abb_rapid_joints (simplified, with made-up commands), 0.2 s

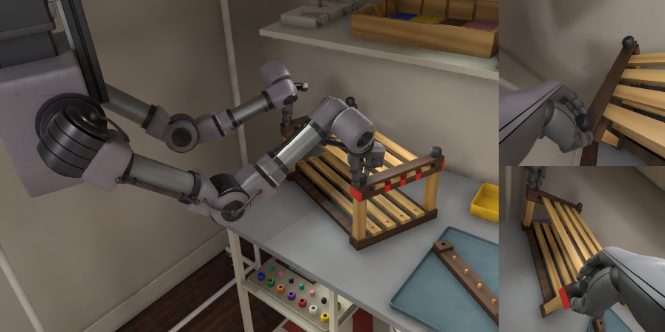R joints 43 -2 78 20 -90 -32, 659 -185 232, 0 0 -100, 78 63 0, 32, tips 15 23 124, 23 70 126, 5 70 125, -12 43 56, -28 40 51. L joints 43 -17 63 -46 -91 63, 651 211 230, 0 -1 -100, -50 -87 1, 31, tips 14 -24 124, 22 -69 125, 5 -71 125, -12 -43 55, -28 -40 51. Torso joints 688. Base. Camera 86 -1014 924, 27 80 -54, 92 -38 -11
T_ROB_R: MoveAbsJ [42.5,-2.4,77.8,20.0,-90.0,-32.5], v10, fine, tool0;
T_ROB_R: g_MoveTo 32.4;
T_ROB_R: Set_thumb [14.8,23.0,124.4];
T_ROB_R: Set_index [22.6,70.3,125.5];
T_ROB_R: Set_middle [5.0,70.4,125.4];
T_ROB_R: Set_ring [-11.8,42.7,55.9];
T_ROB_R: Set_little [-27.7,40.0,50.6];
T_ROB_L: MoveAbsJ [43.5,-16.5,62.6,-45.7,-91.1,62.7], v10, fine, tool0;
T_ROB_L: g_MoveTo 30.7;
T_ROB_L: Set_thumb [14.0,-24.1,124.0];
T_ROB_L: Set_index [22.4,-68.6,124.7];
T_ROB_L: Set_middle [5.0,-71.1,125.5];
T_ROB_L: Set_ring [-11.8,-42.8,55.5];
T_ROB_L: Set_little [-27.8,-40.3,50.7];
Set_torso [688.5];
Set_base [0.0,0.0,0.0];

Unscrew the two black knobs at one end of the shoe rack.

T_ROB_R: MoveAbsJ [38.1,-9.3,81.9,-3.0,-83.3,-8.0], v500, fine, tool0;
T_ROB_R: g_MoveTo 33.1;
T_ROB_R: Set_thumb [14.6,22.4,124.4];
T_ROB_R: Set_index [22.3,70.3,125.5];
T_ROB_R: Set_middle [5.0,70.6,125.4];
T_ROB_R: Set_ring [-11.8,41.7,60.9];
T_ROB_R: Set_little [-27.7,39.0,54.6];
T_ROB_L: MoveAbsJ [37.6,-14.5,76.6,-33.0,-83.7,31.9], v300, fine, tool0;
T_ROB_L: g_MoveTo 32.1;
T_ROB_L: Set_thumb [15.0,-23.1,124.0];
T_ROB_L: Set_index [22.2,-69.1,124.6];
T_ROB_L: Set_middle [5.0,-71.5,125.5];
T_ROB_L: Set_ring [-11.8,-40.8,61.5];
T_ROB_L: Set_little [-26.8,-38.3,55.7];
